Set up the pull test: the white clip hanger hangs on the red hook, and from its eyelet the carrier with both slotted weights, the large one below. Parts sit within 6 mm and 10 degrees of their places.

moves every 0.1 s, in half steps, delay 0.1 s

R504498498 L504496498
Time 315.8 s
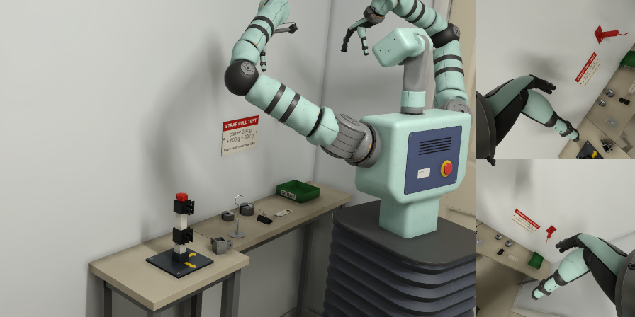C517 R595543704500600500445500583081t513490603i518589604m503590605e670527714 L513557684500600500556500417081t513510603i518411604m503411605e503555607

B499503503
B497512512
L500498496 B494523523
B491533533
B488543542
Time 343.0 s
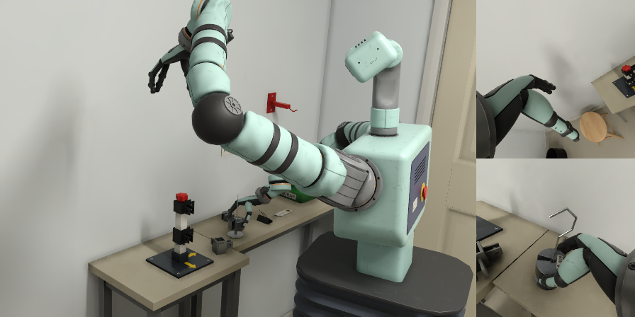C517 R508696693467584457421501562050t514508605i518570605m503571606e596612691 L464557559500600500589500453081t513510603i518411604m503411605e492555486

R504512498t502531493
R501506497
R502500499
R501500497t502524496i499485498m501491498
Rt501508500i500495500m500497500
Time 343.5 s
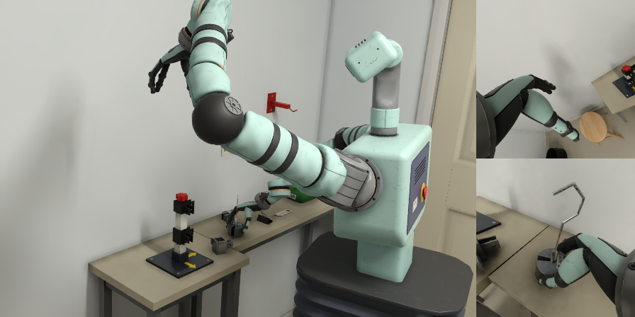C517 R508699693467584457421501562050t513508605i518570605m503571606e596615690 L464557559500600500589500453081t513510603i518411604m503411605e492555486

Rt500499500i500501500m500501500
Ri500501500m500501500
Rt501499500i500502500m500502500
Rt501499500i500502500m500502500
Rt501494500i500506500m500505500
Rt500491500i500509500m500509500
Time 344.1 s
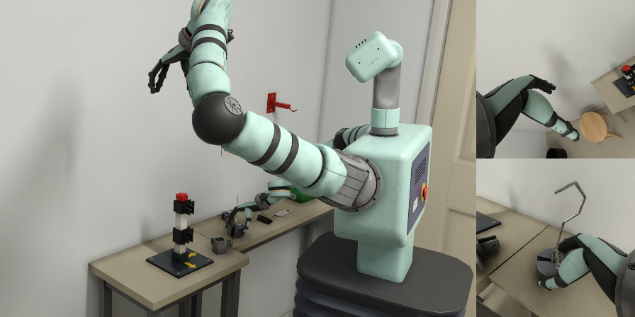C517 R508699692467584457421501562058t514504605i518574606m503575606e596615690 L464557558500600500589500453081t513510603i518411604m503411605e492555486

Rt499493500i500506500m500506500
hold
Rt499500500
Rm500499500
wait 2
R505496502
R507494505
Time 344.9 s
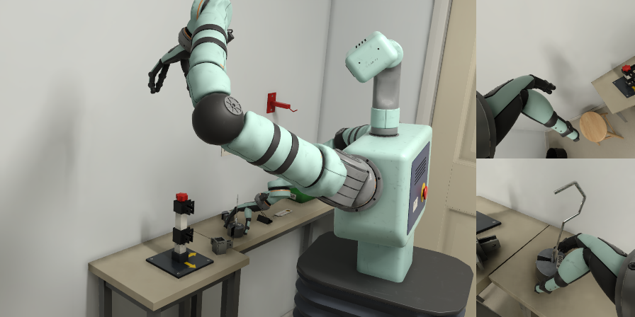C517 R508699693467584457421501562070t513498605i518580606m503580606e596615690 L464557558500600500589500453081t513510603i518411604m503411605e492555486

R514490513
R521486523
R530480532
R533476537t500502500i500499500
R527470544498502501500t500505501i499497501m500499500e497462508
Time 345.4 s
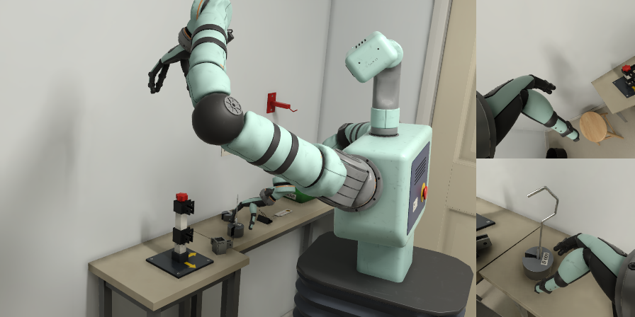C517 R515695701467584457421501562069t513499605i518580606m503580606e599609692 L464557558500600500589500453081t513510603i518411604m503411605e492555486

R520468551498506501500t500501500i500499500e488462506
R502470560497510504500t500505500i500497500m500498499e478476500
R483474567496516505500t500512500i500492500m500496499e466494495
R474482572496522505500t500498500i500502500m500501500
R472492573497524504500i500504499m500502500
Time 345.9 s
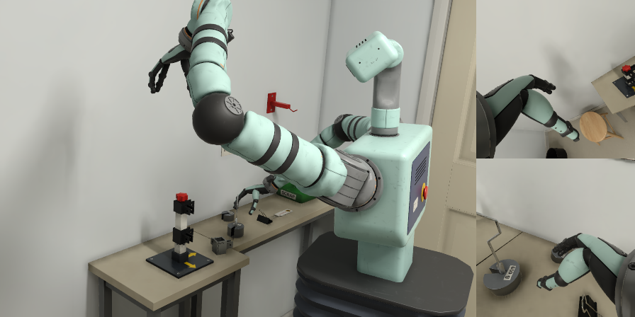C517 R512689718459581458429501571057t513507605i518574606m503577605e592604691 L464557558500600500589500453081t513510603i518411604m503411605e492555486

R474500563499524503500t500493499i500505499
R477502548501522502500t500497499
R488502529503516501500
R494500514
R498498505502504499500
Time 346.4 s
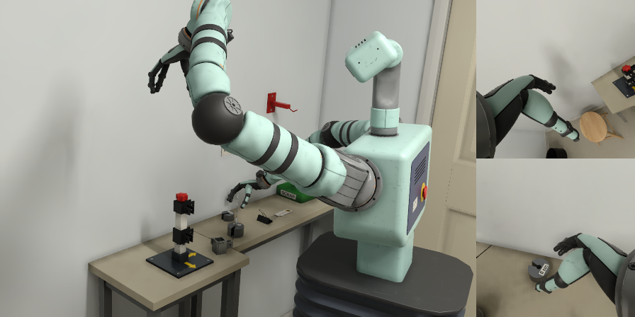C517 R507690730452581465441500581067t513499604i518579605m503580605e584610688 L464557558500600500589500453081t513510603i518411604m503411605e492555486

hold
hold
hold
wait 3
R500502496
R497508495t500502500i500498500m500497500
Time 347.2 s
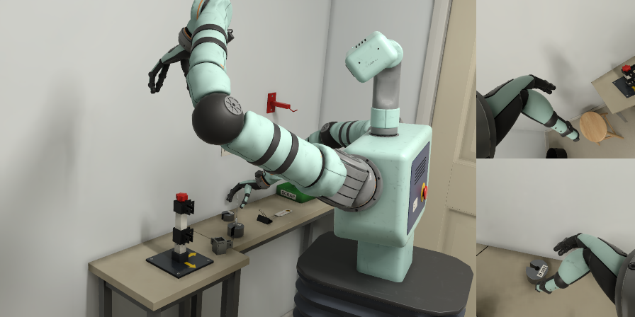C517 R507691730452581466442500581068t513499604i518579605m503580605e583610688 L464557558500600500589500453081t513510603i518411604m503411605e492555486

R490516489t500506500i500496500m500498500
R485524485t500502500i500497500m500498500
R485528483t500502500i500498500m500499500
R486524487t500511500i500492500m500495500
R487520489t500502500i500498500m500498500
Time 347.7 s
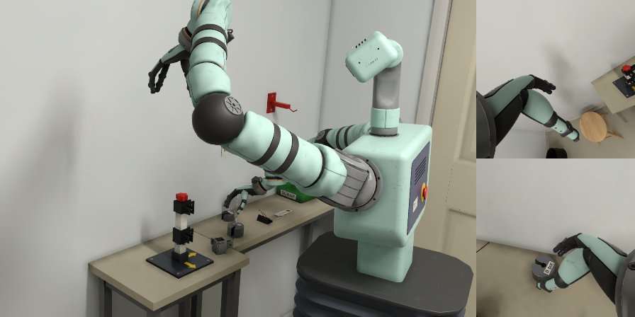C517 R503698727452581466442500581057t513505605i518574605m503576605e578618683 L464557558500600500589500453081t513510603i518411604m503411605e492555486

R490516489t500506500i500496500m500497500
R493510490t500497500i500502500
R497504495
hold
hold
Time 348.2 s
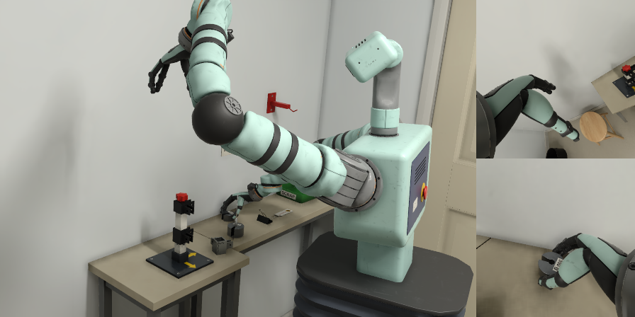C517 R501701726452581466442500581054t513506605i518573605m503574605e575623679 L464557558500600500589500453081t513510603i518411604m503411605e492555486

hold
Rt500504500i500495500m500495500
hold
Rt500504500i500495500m500495500
Rt500504500i500495500m500495500
Rt500504500i500495500m500495500
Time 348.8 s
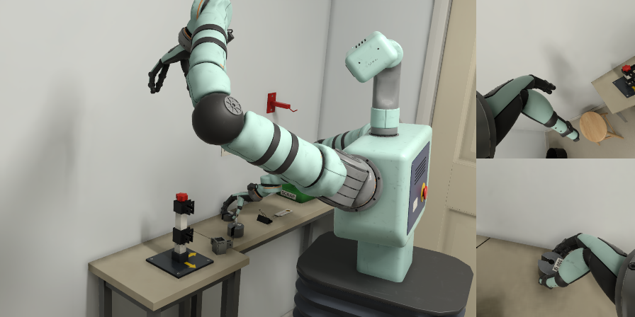C517 R501701726452581466442500581045t513510605i518568605m503567605e575623679 L464557558500600500589500453081t513510603i518411604m503411605e492555486

Rt500499500i500499500m500495500
Rt500505500i500497500m500499500
Rt501518498i500490499m500496499
Rt502529494i499483497m500493498
Rt502530492i499481496m500491498
R503496496t502531491i499479495m501489497
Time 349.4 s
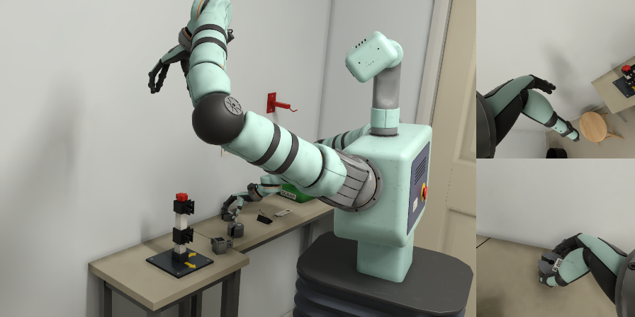C517 R501701726452581466442500581040t513512605i518566605m503565605e575623679 L464557558500600500589500453081t513510603i518411604m503411605e492555486

Rm501488497
hold
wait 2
R503492496
R503486496
R503474494500498500500
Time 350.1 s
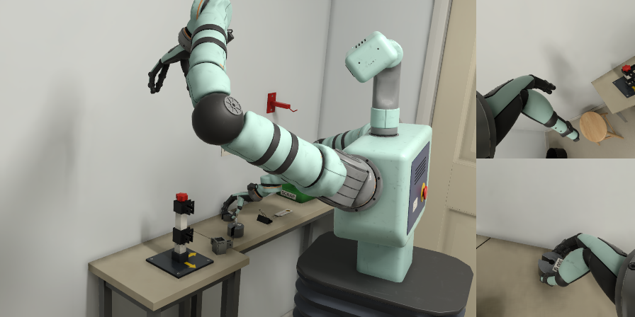C517 R501701726452581466442500582040t512513605i518565605m503565605e576621680 L464557558500600500589500453081t513510603i518411604m503411605e492555486

R505462488500494500500
R511454474501486502500
R520452460501478502500
R527454448500472500500
R531460439500468500500
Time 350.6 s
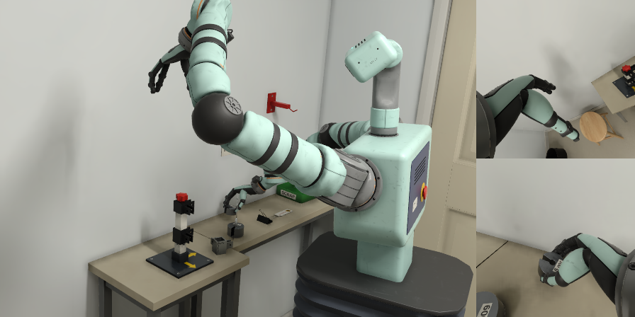C517 R505690716459581458428499569039t512513605i518565605m503565605e585608689 L464557558500600500589500453081t513510603i518411604m503411605e492555486

R534464435498468501500
R535466437497472499500
R529470447497478499500
R522478459500484500500
R514486475500490500500
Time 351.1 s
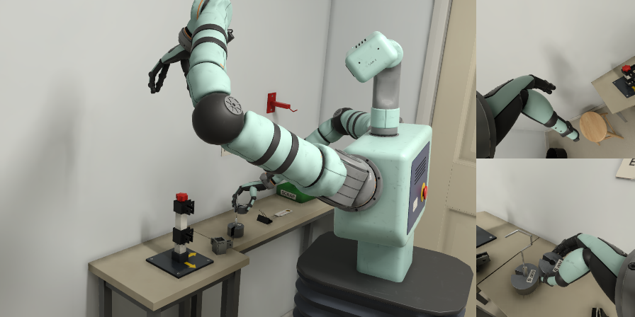C517 R512683703468581451416500553039t512513605i518565605m503565605e594598693 L464557558500600500589500453081t513510603i518411604m503411605e492555486

R509492486
R503494494
Rt504530491
R501494497500498500500
hold
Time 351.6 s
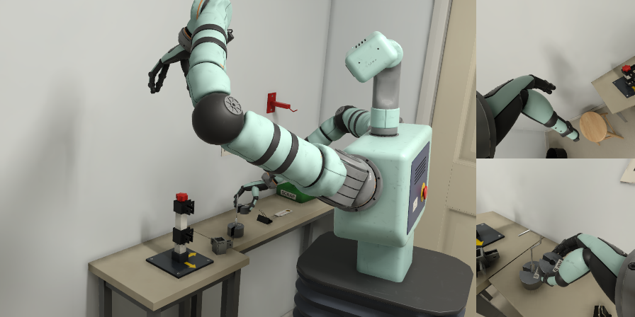C517 R513683702470581450415500552039t512513605i518565605m503565605e595597693 L464557559500600500589500453081t513510603i518411604m503411605e492555486

hold
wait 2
R502496495502500499500
R500494491504502498500
R494492485510502497500
R493492477513502495500
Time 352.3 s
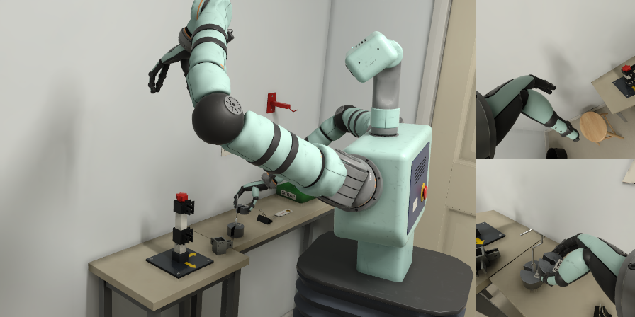C517 R512683700470583453415499553039t513513605i518565605m503565605e595596693 L464557559500600500589500453081t513510603i518411604m503411605e492555486

R491494473512502496500
R488494472505500497500
R486496473
R485498476
R489504483
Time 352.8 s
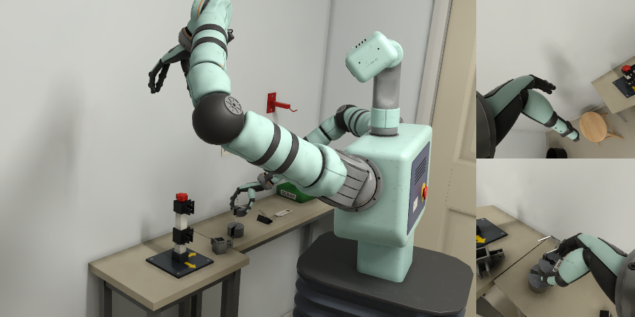C517 R509683694472586457415499553039t513513605i518565605m503565605e594597693 L464557558500600500589500453081t513510603i518411604m503411605e492555486

R494510489
R499514494
R503518496
R504520498
R502522499
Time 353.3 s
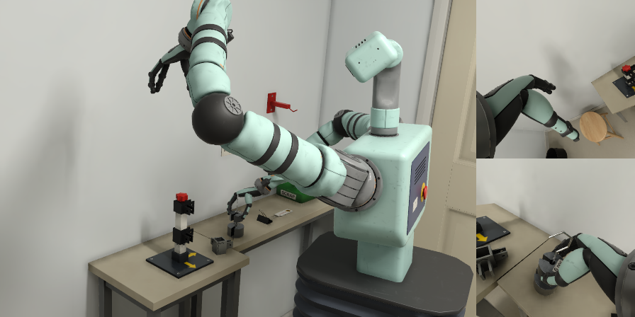C517 R507688692472586457415499553039t513513605i518565605m503565605e594602692 L464557558500600500589500453081t513510603i518411604m503411605e492555486

R502516499
R502510499
R501504497
R503500496t502523495i499484497m501491498
Rt501508499i500495499m500497499
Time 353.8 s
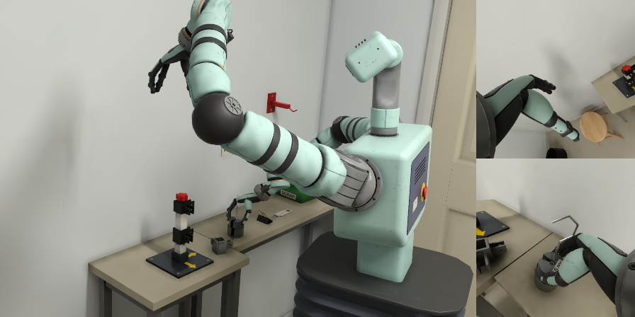C517 R507692692472586457415499553039t513513605i518565605m503565605e593606691 L464557558500600500589500453081t513510603i518411604m503411605e492555486

R502498499t500499500i500501500m500501500
Rt500499500i500501500
Rt500499500i500502500m500502500
Rt500499500i500502500m500503500
Rt500494499i500505500m500506500
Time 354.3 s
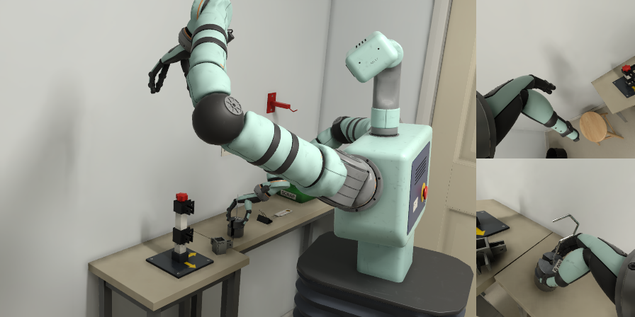C517 R507692692472586457415499553045t513510605i518568605m503568605e593606691 L464557558500600500589500453081t513510603i518411604m503411605e492555486

Rt500490499i500510500m500510500
Rt500492500i500507500m500507500
Rt500497500m500503500
hold
hold
Rt500501500
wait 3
R504496503
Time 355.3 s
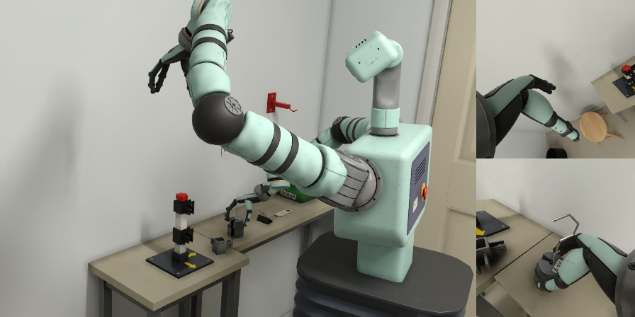C517 R507692693472586457415499553060t513503604i518576605m503576605e593606691 L464557558500600500589500453081t513510603i518411604m503411605e492555486

R508494507
R512490514503500501500
R516486523
R524480533
R528476542t500498500i499502500m501502500
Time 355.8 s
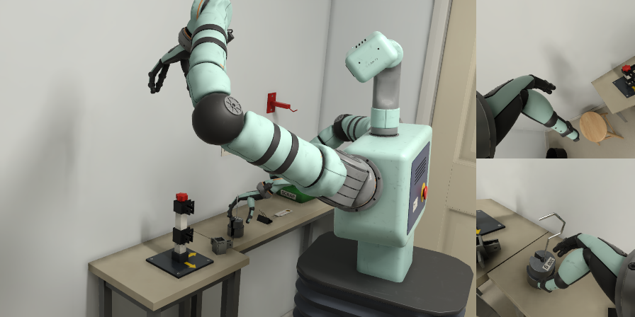C517 R511690698472587458415498553060t513503604i518576605m503576605e595602692 L464557558500600500589500453081t513510603i518411604m503411605e492555486

R534478543501502497500t500494500i499506500m501506500
R539482545504506495500
R544490545510512493500i500503500m500504500
R549500542514518488500
R547504539519518484500
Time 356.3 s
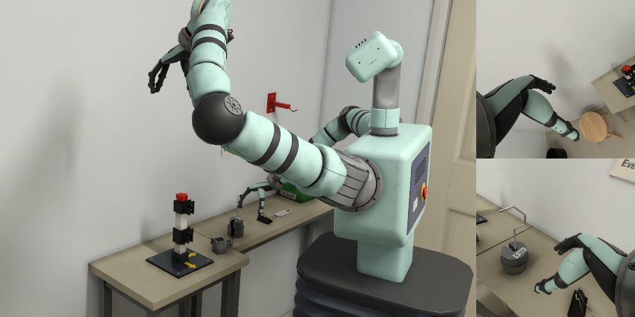C517 R522687711474591467420499560072t513497604i517581606m504581605e600596694 L464557558500600500589500453081t513510603i518411604m503411605e492555486

R542504537523516479500
R535504533525512478500e507492501
R532502531526510475500e504494500
R528498528520508478500e496490500
R525496526516506483500
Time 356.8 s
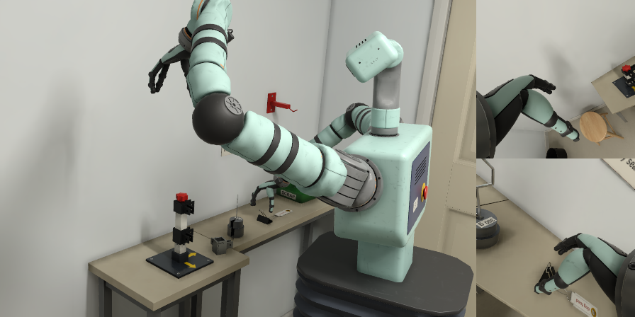C517 R532689722491599489427501569072t513497604i518581606m504582605e603594694 L464557558500600500589500453081t513510603i518411604m503411605e492555486

R518496518511504490500
R509496509504502495500
R504496503
R502496499
hold
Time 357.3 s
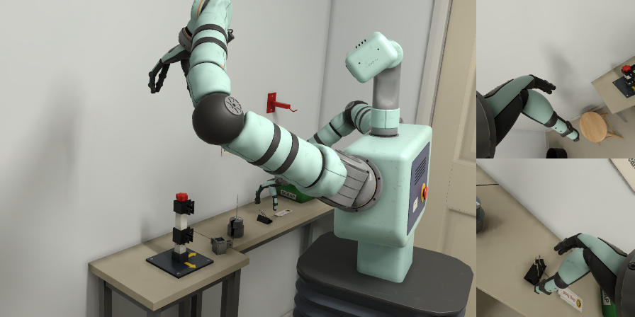C517 R535689725496600494429501570072t513497604i518581606m504582605e602592694 L464557558500600500589500453081t513510603i518411604m503411605e492555486

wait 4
R501502497
R501510497500502500500t500504500i500498500m500497500
R501524497t500504501i500499500m500499500
R498536496t500509501i500496501m500497500
R498536496500500500500t500501500i500499500m499500500
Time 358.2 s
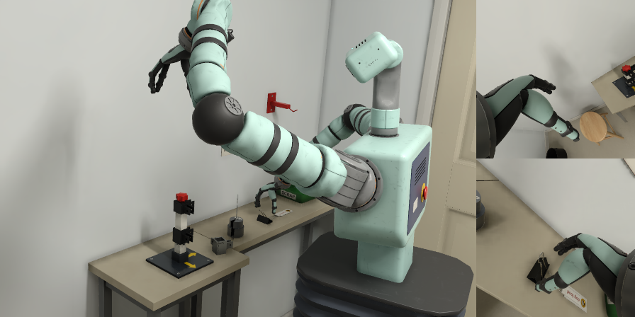C517 R534696725496600494429502571064t513503605i517579606m504579605e601597694 L464557558500600500589500453081t513510603i518411604m503411605e492555486

R500532496t500506500i500497500m500498500
R500528496t500498499i500501499
R501522497t500501500i500501500
R501512497500500500500t500497500i500500499
R501504497i500499500
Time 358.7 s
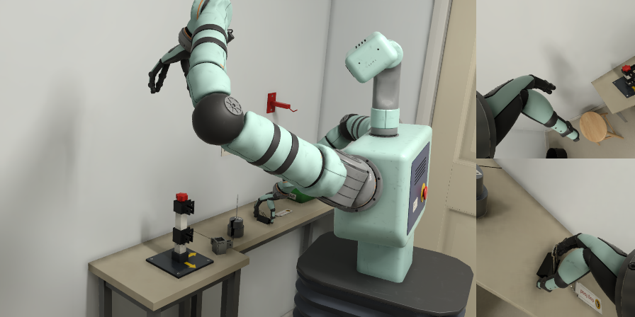C517 R534702725496600493429502571063t513503605i517578605m504578605e599604693 L464557558500600500589500453081t513510603i518411604m503411605e492555486

hold
Rt500499500
hold
Rt500502500i500498500m500497500
Rt500504500i500496500m500495500
Ri500496500
Rt500504500i500495500m500495500
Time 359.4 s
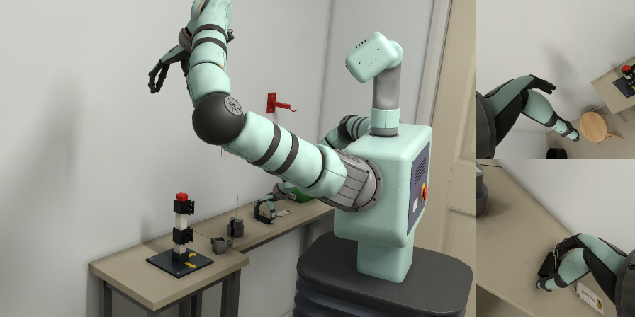C517 R534703725496600494429502571057t513505605i517574605m504575605e599604693 L464557558500600500589500453081t513510603i518411604m503411605e492555486

Rt500504500i500495500m500495500
Rt500504500i500495500m500495500
Rt500504500i500495500m500495500
Rt500504500i500495500m500495500
Rt500504500i500495500m500495500
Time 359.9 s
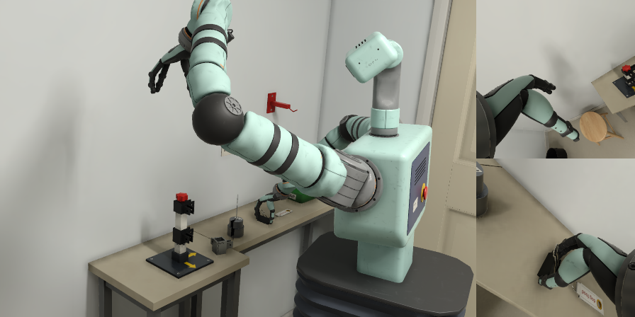C517 R534703725496600493429502571046t513509605i517566605m504569605e599604693 L464557558500600500589500453081t513510603i518411604m503411605e492555486

Rt500499500i500495500m499500500
Rt500502500i500499500m500499500
Rt500509499i500496499m500498499
Rt501516498i500493499m500495499
Rt501517497i500491498m500494499
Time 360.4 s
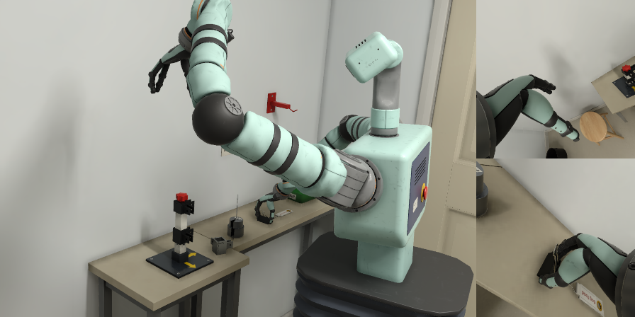C517 R534703725496600493429502571041t513513604i517563605m504568605e599604693 L464557558500600500589500453081t513510603i518411604m503411605e492555486

Rt501516497i500490498m500491499
Rt500515498i500490498
Rm500490499
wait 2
R501494497
R501488497
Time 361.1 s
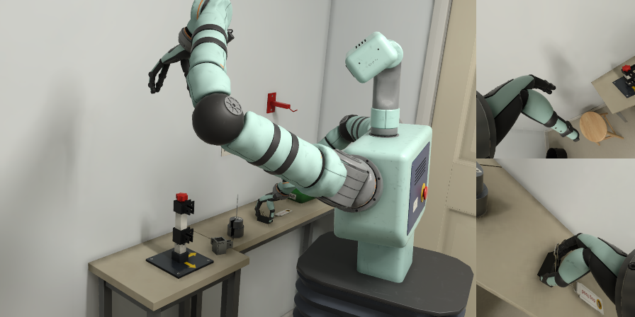C517 R534702724496600493429502571039t513513604i517562605m504568606e599604693 L464557558500600500589500453081t513510603i518411604m503411605e492555486

R503472496498500501500
R502456495497498504500t500512498i500493499m500492498
R499442485493494508500t500510499i500495500m500493498
R496434475488490511500
R493428465481488516500t500512499i500493499m500492498
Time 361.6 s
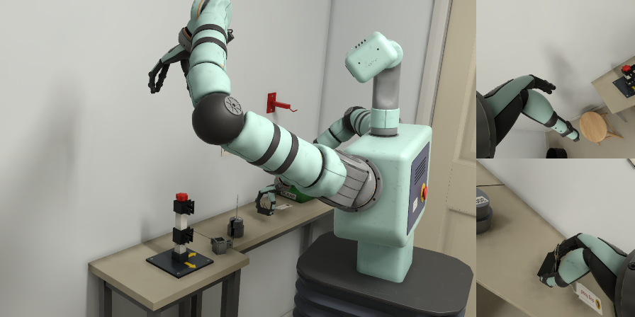C517 R533690722491599488426502568040t513513604i517562605m504568605e603594694 L464557558500600500589500453081t513510603i518411604m503411605e492555486

R489422456476488519500t500514498i500492498
R485422449473492521500t500516498i500491498m500491498
R482424444471494522500
R480428440471494522500
R479430439470496520500
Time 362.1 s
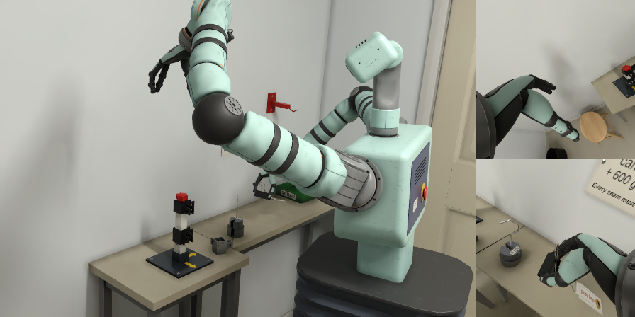C517 R528670707474589463421502561039t513513604i517561605m504568605e605577693 L464557558500600500589500453081t513510603i518411604m503411605e492555486

R478432440468496521500e511472494
R478434440469496523500e519486497
R476438440468496521500e517492498
R474438441468496521500e513502500
R475442443470494520500e507504501
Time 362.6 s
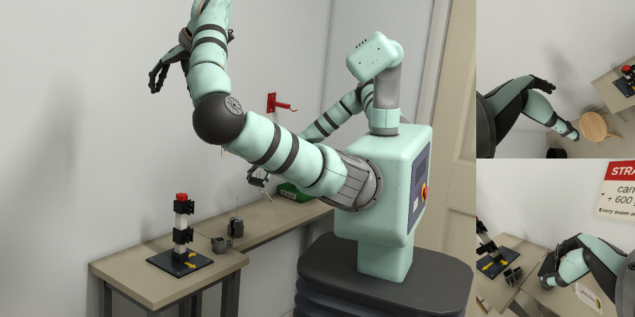C517 R521652691459568439419504558039t513513604i517561605m504568605e610573692 L464557558500600500589500453081t513510603i518411604m503411605e492555486

R473446444470492520500
R472448447469490518500
R474452450471486517500
R473456457473482517500
R475462465473480514500
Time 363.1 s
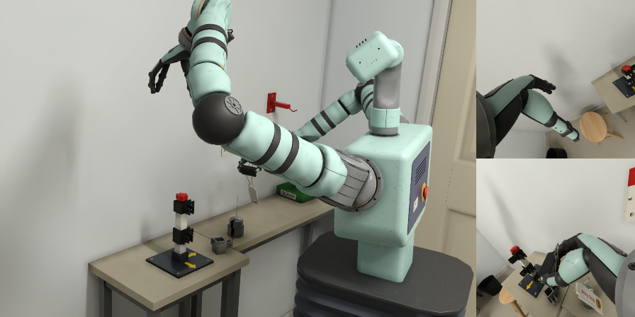C517 R513638676459541418412505547039t513513604i517561605m504568605e607574692 L464557558500600500589500453081t513510603i518411604m503411605e492555486

R477468473476478510500
R482476482480474508500
R485484492485472506500
R487490498488472504500
R490494503492472502500
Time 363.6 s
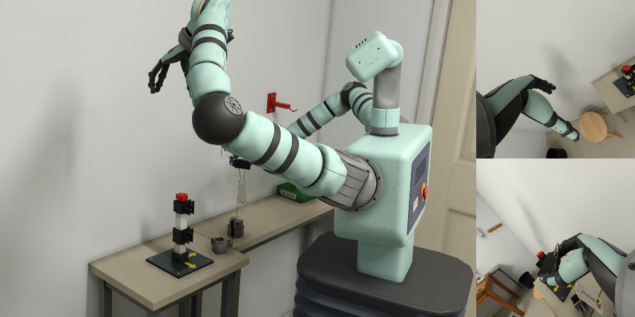C517 R508632672479523405403505523039t513513604i517561605m504568605e595578692 L464557558500600500589500453081t513510603i518411604m503411605e492555486

R492496506494472501500
R496500509496474500500
R498502510498478501500
R501500506500486500500
R501498502500492500500
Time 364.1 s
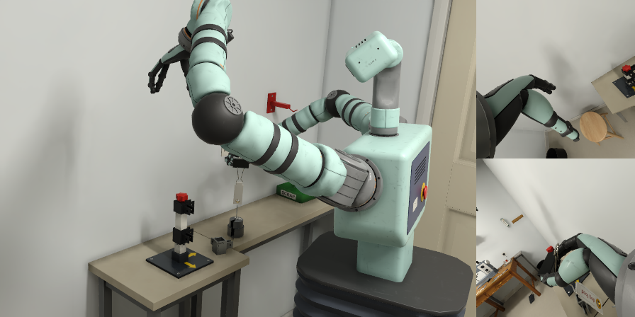C517 R507633675500519402400506501039t513513604i517561605m504568605e584585690 L464557558500600500589500453081t513510603i518411604m503411605e492555486

hold
hold
hold
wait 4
R502500499
R503502501503502501500
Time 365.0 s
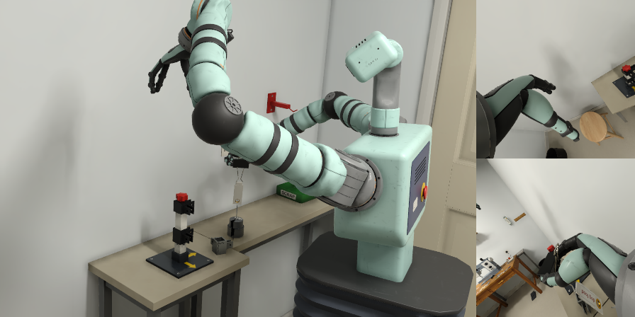C517 R507633675502519402400505499039t513513604i517561605m504568605e584585690 L464557558500600500589500453081t513510603i518411604m503411605e492555486

R503506505506506499500
R502510508508510498500
R501506511507508501500
R502498512
R500494513500504500500
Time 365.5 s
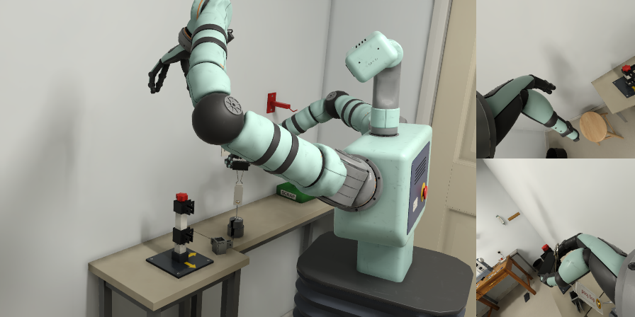C517 R507635677496524403400505505039t513513604i517561605m504568605e585585690 L464557558500600500589500453081t513510603i518411604m503411605e492555486

R500492513
R503490514496500500500
R503490514494498501500
R501490515491500500500
R501490515491500500500
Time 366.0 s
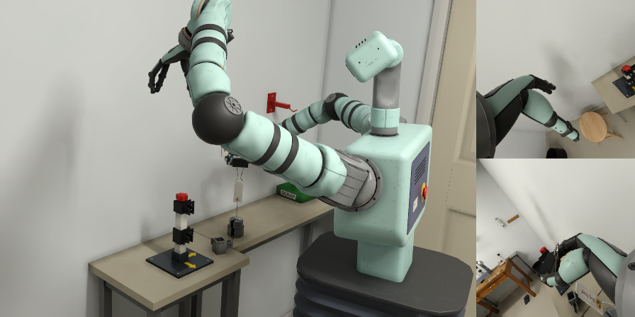C517 R507634682496520402400506506039t513513604i517561605m504568605e584588690 L464557558500600500589500453081t513510603i518411604m503411605e492555486

R502492517491500500500
R502492517491500500500
R503492514489500501500
R503492514489500501500
R502494517489500501500
